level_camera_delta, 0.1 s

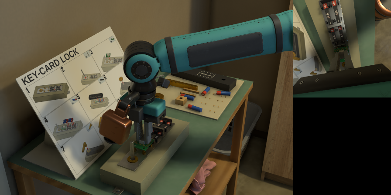R -18 619 860, 1 100 1, 88 0 -48, 15. Camera 701, -1 50 87, 100 2 0

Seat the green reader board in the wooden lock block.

R500508501501500499485
